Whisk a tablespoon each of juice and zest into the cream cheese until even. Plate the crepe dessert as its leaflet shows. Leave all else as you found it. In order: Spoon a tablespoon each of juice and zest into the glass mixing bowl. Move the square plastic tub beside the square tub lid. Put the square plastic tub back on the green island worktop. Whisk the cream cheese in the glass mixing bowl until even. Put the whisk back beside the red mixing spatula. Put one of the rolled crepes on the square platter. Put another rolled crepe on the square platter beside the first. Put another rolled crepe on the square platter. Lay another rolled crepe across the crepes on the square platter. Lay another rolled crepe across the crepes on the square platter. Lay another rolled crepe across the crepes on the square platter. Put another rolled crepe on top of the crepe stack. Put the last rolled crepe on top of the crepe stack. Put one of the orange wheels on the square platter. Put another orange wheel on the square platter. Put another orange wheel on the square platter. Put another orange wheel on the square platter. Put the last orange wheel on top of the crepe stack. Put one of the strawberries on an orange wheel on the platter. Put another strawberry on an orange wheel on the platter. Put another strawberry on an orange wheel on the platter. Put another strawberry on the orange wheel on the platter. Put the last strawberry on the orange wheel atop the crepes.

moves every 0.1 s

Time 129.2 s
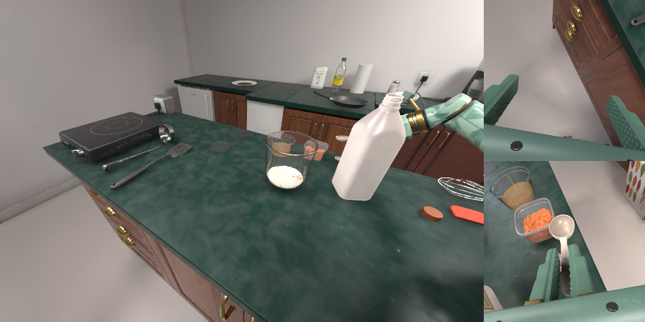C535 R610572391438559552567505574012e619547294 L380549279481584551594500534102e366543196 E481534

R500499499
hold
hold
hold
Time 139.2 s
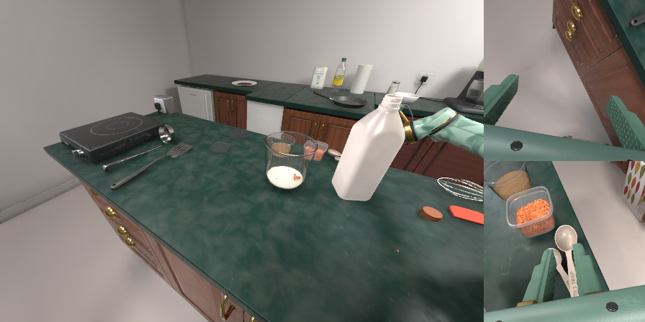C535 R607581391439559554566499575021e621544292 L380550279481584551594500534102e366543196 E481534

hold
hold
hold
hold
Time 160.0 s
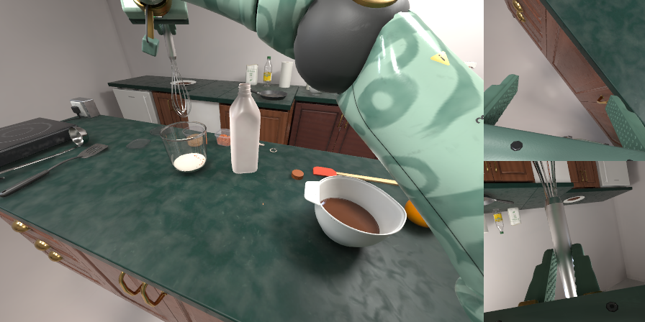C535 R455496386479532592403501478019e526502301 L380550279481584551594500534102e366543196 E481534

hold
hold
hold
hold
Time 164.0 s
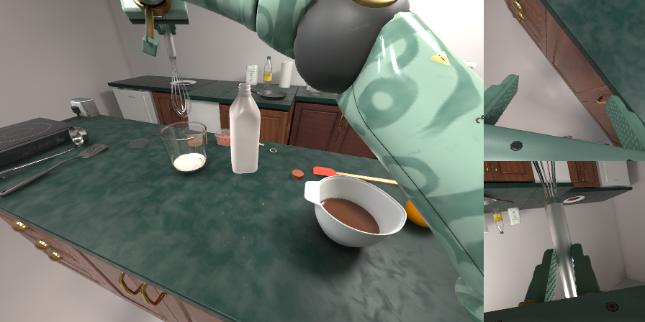C535 R455496386479532592403501478019e526502301 L380550279481584551594500534102e366543196 E481534

hold
hold
hold
hold
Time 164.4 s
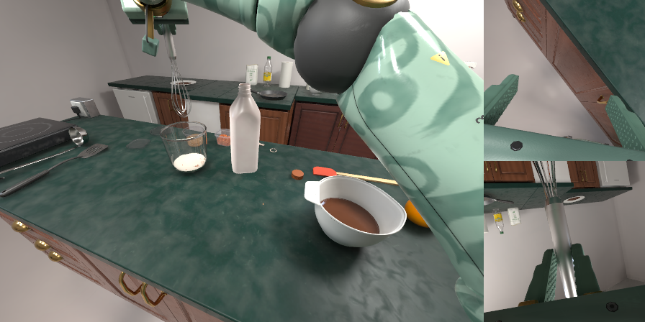C535 R455496386479532592403501478019e526502301 L380550279481584551594500534102e366543196 E481534

hold
hold
hold
hold
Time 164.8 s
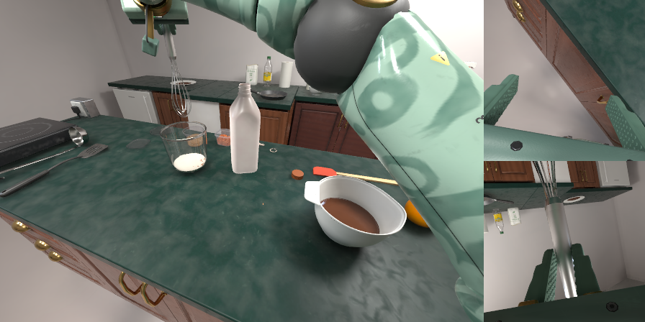C535 R455496386479532592403501478019e526502301 L380550279481584551594500534102e366543196 E481534

hold
hold
hold
hold
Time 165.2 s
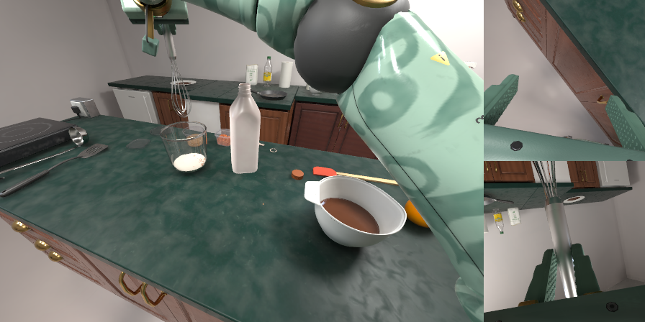C535 R455496386479532592403501478019e526502301 L380550279481584551594500534102e366543196 E481534

hold
hold
hold
hold
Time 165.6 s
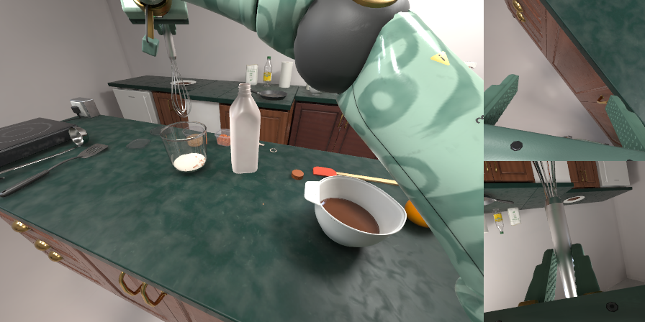C535 R455496386479532592403501478019e526502301 L380550279481584551594500534102e366543196 E481534

hold
hold
hold
hold
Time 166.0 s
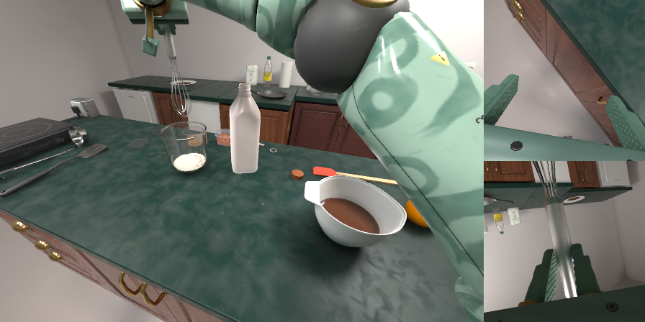C535 R455496386479532592403501478019e526502301 L380550279481584551594500534102e366543196 E481534

hold
R499513497
R497529495501500500500
R496545494
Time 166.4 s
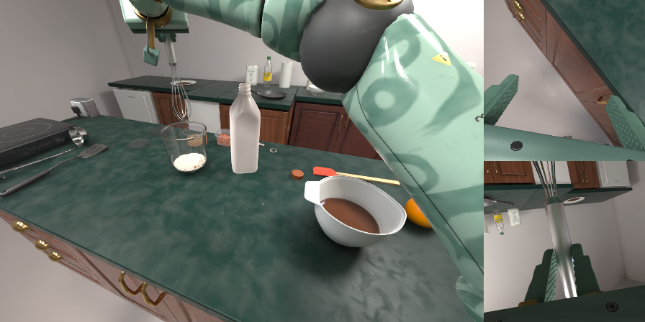C535 R455501385479531593403501478019e529502303 L380550279481584551594500534102e366543196 E481534

R496553494
R497555496e509516515
R499553498
R501549499
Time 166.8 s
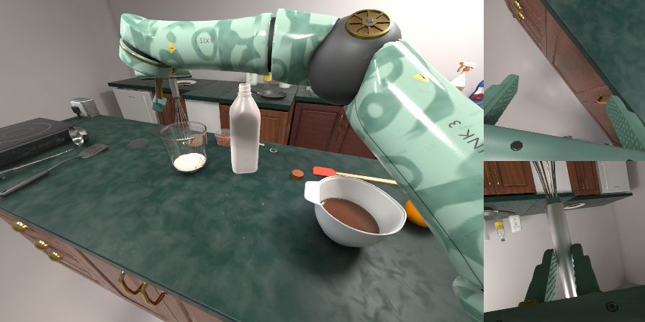C535 R453524384479531593403501477019e534508309 L380550279481584551594500534102e366543196 E481534

R501541499e500508505
R501532499e499506503
R500524499e499504501
R501513500e499504502
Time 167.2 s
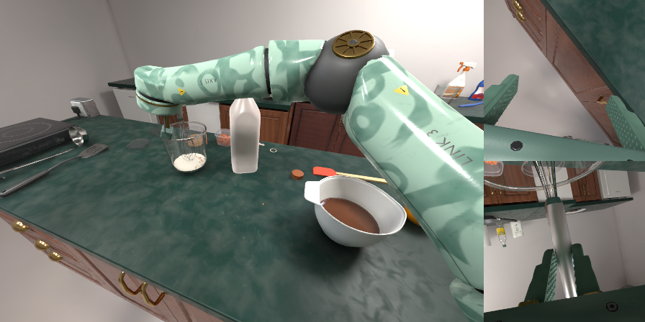C535 R453538384479531593403501477019e534511311 L380550279481584551594500534102e366543196 E481534

R500504499e499502501
R501499499e501500500
hold
hold
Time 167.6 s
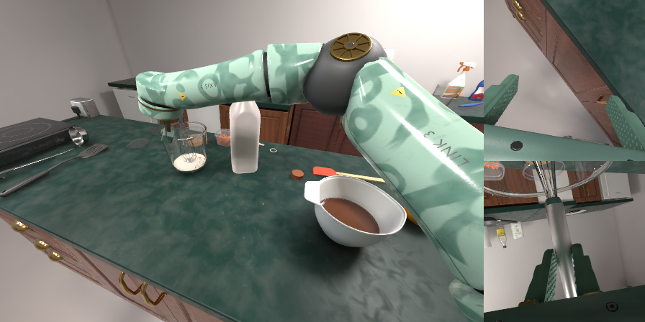C535 R453539384479531593403501477019e534512311 L380550279481584551594500534102e366543196 E481534

hold
hold
hold
hold
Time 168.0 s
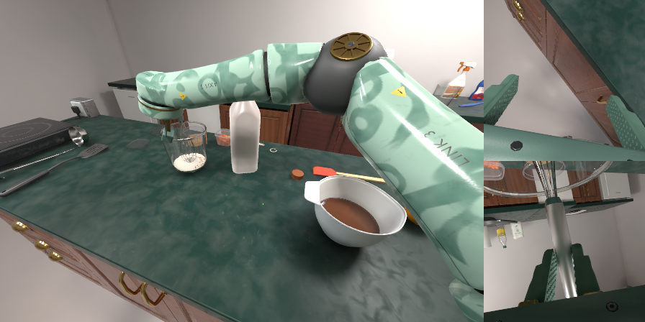C535 R453539384479531593403501477019e534512311 L380550279481584551594500534102e366543196 E481534

hold
hold
hold
hold
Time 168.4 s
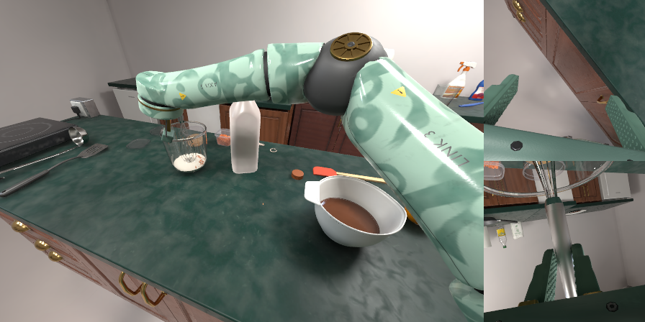C535 R453539384479531593403501477019e534512311 L380550279481584551594500534102e366543196 E481534

hold
hold
hold
hold
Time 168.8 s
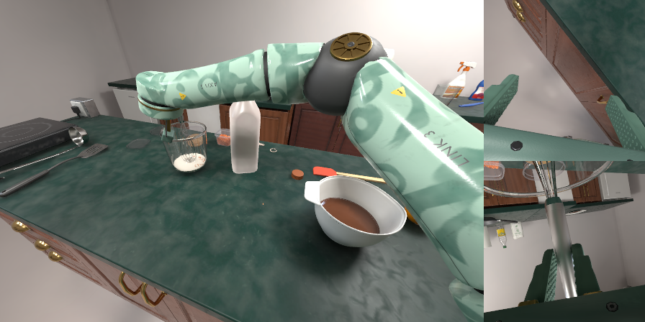C535 R453539384479531593403501477019e534512311 L380550279481584551594500534102e366543196 E481534

hold
hold
hold
hold
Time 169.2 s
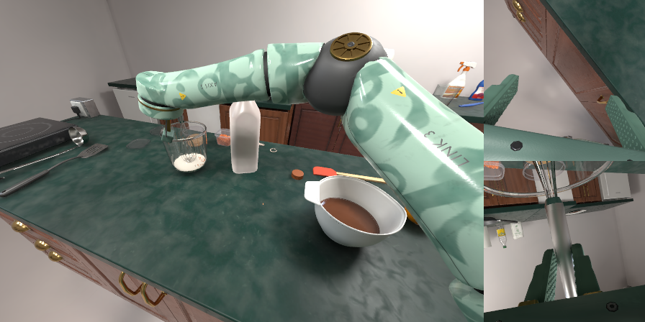C535 R453539384479531593403501477019e534512311 L380550279481584551594500534102e366543196 E481534

hold
hold
hold
hold
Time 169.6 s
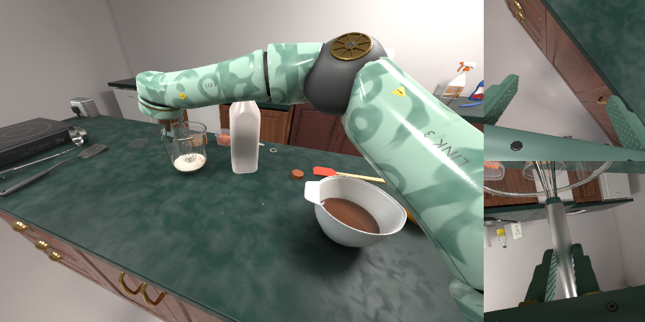C535 R453539384479531593403501477019e534512311 L380550279481584551594500534102e366543196 E481534

hold
hold
hold
R492499503500499500500
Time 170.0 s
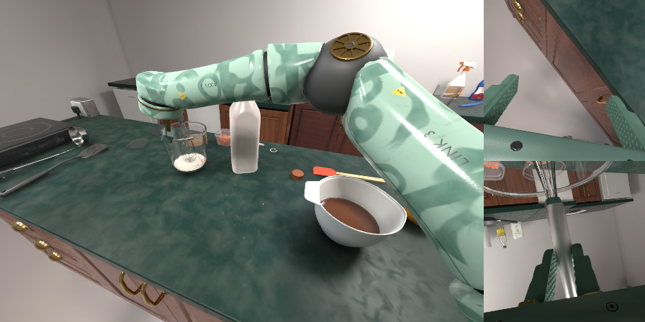C535 R453539384479531593403501477019e534512311 L380550279481584551594500534102e366543196 E481534

R485499502
R485499486
R495498470
R518498472
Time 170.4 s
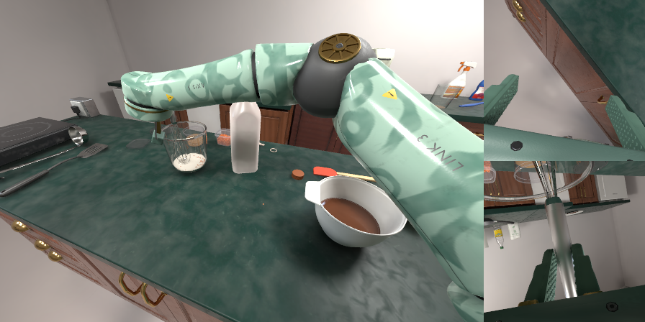C535 R449539379478531592403501476019e530511309 L380550279481584551594500534102e366543196 E481534

R538499489
R537500517
R521501537
R491500538
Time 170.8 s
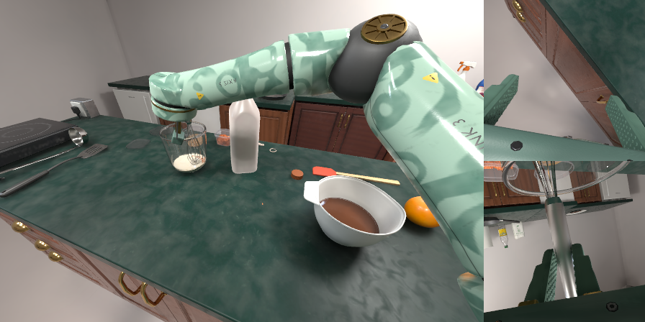C535 R460539383478532592403501476019e541509311 L380549279481584551594500534102e366543196 E481534

R469499526
R460499498
R468499473
R493498459
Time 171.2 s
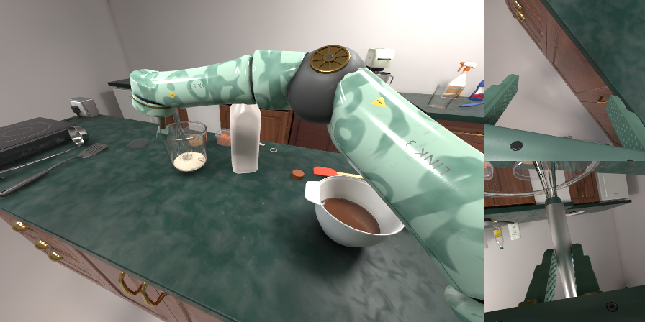C535 R448539385478532592403501477019e528514309 L380550279481584551594500534102e366543196 E481534

R520498462500500500500
R539499485
R541500511
R522500533
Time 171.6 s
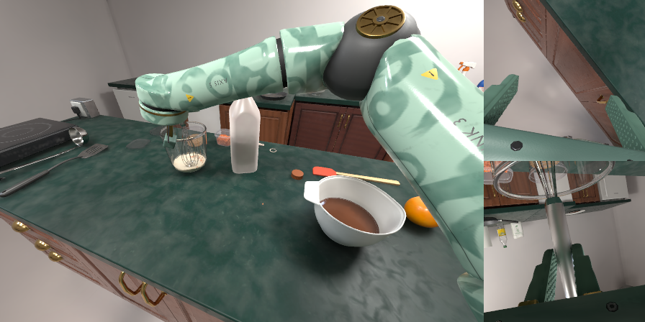C535 R458539378478531592403501476019e539506310 L380549279481584551594500534102e366543196 E481534

R498500541
R473500528
R459499505
R467498477
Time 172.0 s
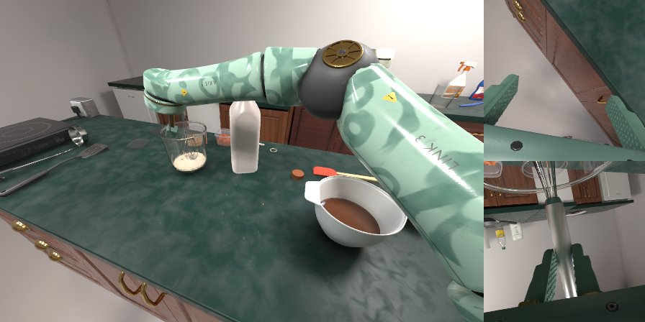C535 R451539389479532592403502477019e530514310 L380550279481584551594500534102e366543196 E481534

R486498459
R515498463e520480499
R536499479e536481505
R539500507
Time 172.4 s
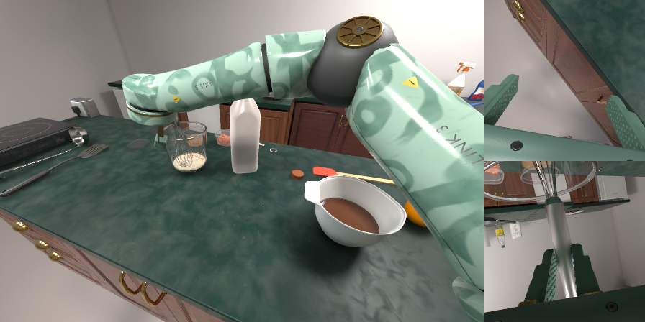C535 R454539376478531592403501476019e536507309 L380550279481584551594500534102e366543196 E481534

R529500530
R502500539
R477500533
R461499508
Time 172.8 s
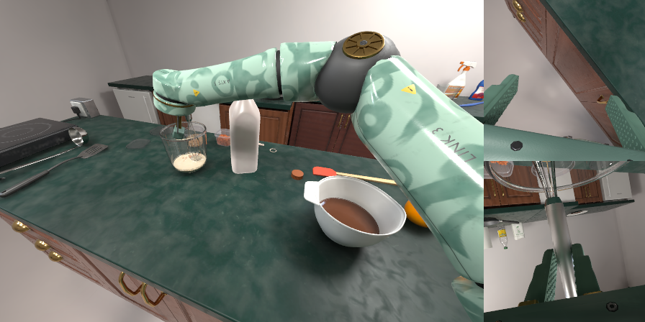C535 R457539389479532592403501477019e535513312 L380550279481584551594500534102e366543196 E481534

R461498482
R482498462
R509498459
R533499476
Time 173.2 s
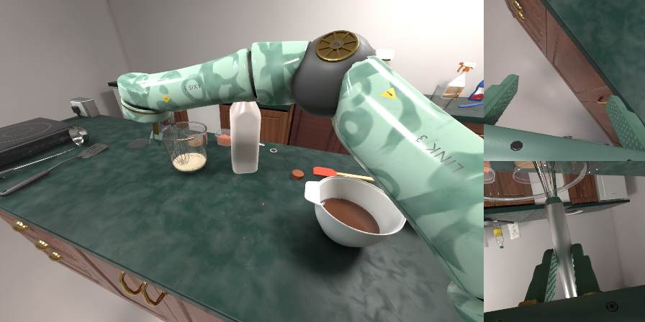C535 R449539378478531592403502476019e530510308 L380550280481584551594500534102e366544196 E481534

R543500499
R531500525
R509500540
R481500535
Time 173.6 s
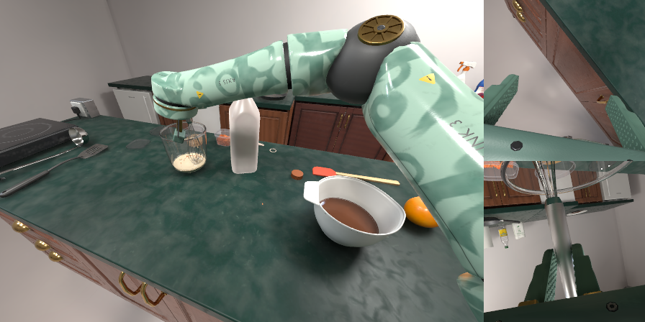C535 R460539385478532592403501477019e539509311 L380550279481584551594500534102e366544196 E481534

R463499515
R462498486
R475498464
R504498460
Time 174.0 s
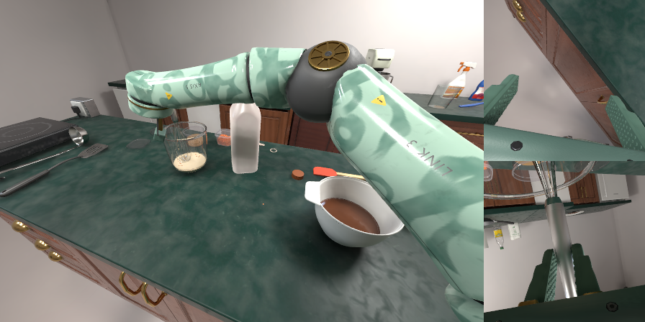C535 R447539383478532592403502477019e528512308 L380550279481584551594500534102e367543196 E481534

R529499470e532477501
R540499496e539487508
R536500521
R513500538
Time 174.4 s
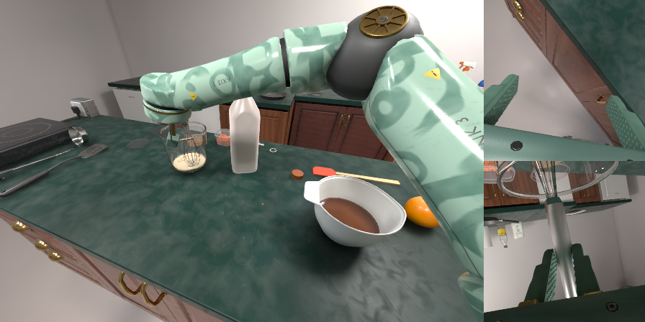C535 R459539379478532592403501476019e540507310 L380549279481584551594500534102e366543196 E481534

R488500539
R466500518
R459499493
R473498468
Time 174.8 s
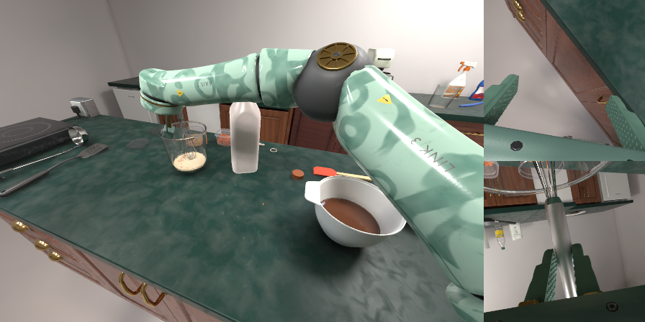C535 R452540389479532592403502477019e529514310 L380550279481584551594500534102e366543196 E481534

R497498457
R524498467
R540499488
R536500517
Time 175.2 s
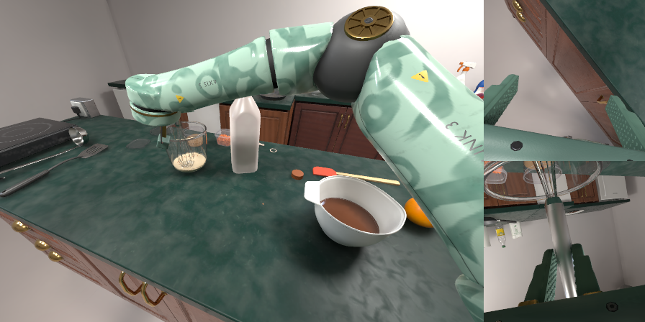C535 R456539376478531592403501476019e537506309 L380550279481584551594500534102e366544196 E481534

R520501536
R492501538
R469499526
R460498498
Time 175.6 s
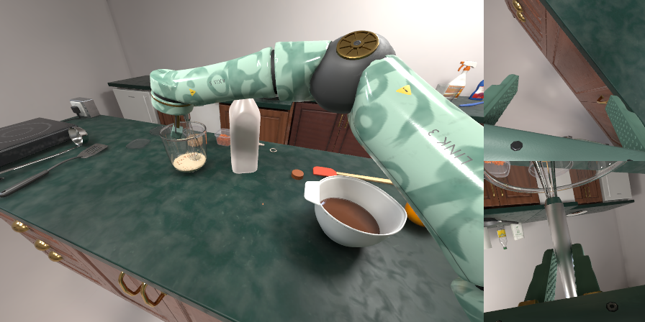C535 R455539389479532592403501477019e533512311 L380550279481584551594500534102e366543196 E481534

R467498472
R493497459
R518498462
R538499486e538481505
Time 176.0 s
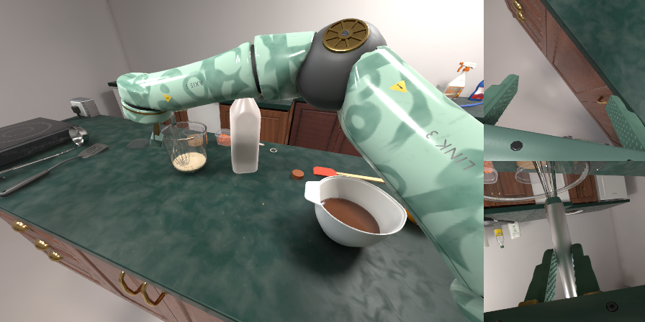C535 R449539378478531592403502477019e532507307 L380550279481584551594500534102e367543196 E481534

R541501511e538495511
R523501533
R498501541
R472499527
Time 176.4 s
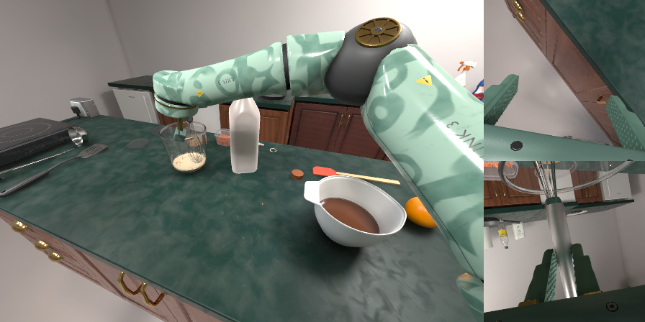C535 R459539387478532592403501477019e538510311 L380549279481584551594500534102e366543196 E481534

R459498504
R466498477
R485498460
R515498463
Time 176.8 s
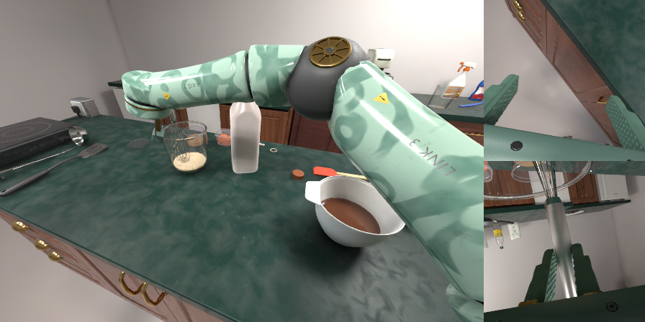C535 R447539381478532592403502477019e528511308 L380550279481584551594500534102e367543196 E481534

R536499477
R541500506
R529500530
R502500539
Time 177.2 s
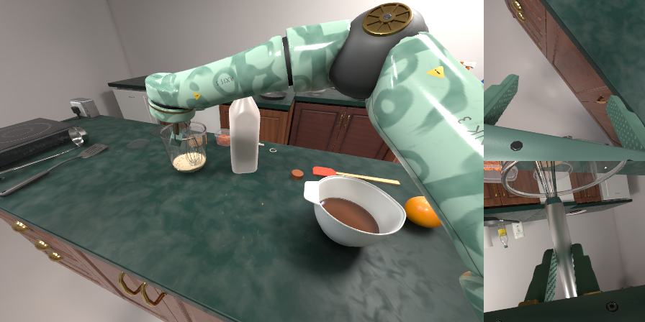C535 R460539381478532592403501477019e540506310 L380549279481584551594500534102e366544196 E481534

R476500533
R461499508
R462498483
R485497468
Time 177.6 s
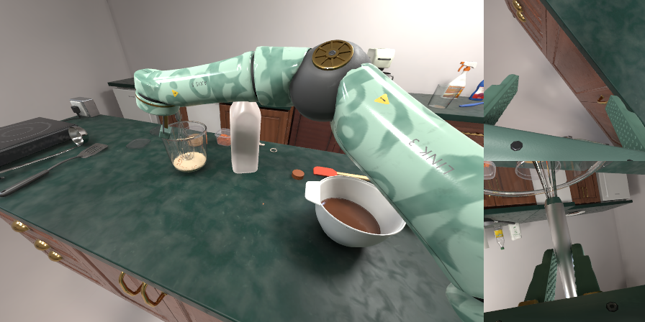C535 R449539386479532592403502477019e528513309 L380550279481584551594500534102e366543196 E481534

R511498468
R521499489
R517500509
R508501513
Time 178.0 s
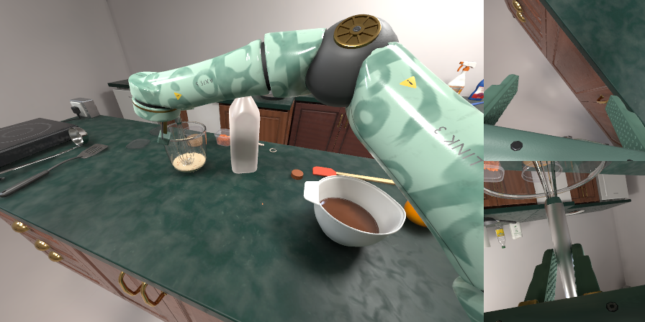C535 R453539381478532592403501477019e533508309 L380549279481584551594500534102e366544196 E481534

hold
hold
hold
hold
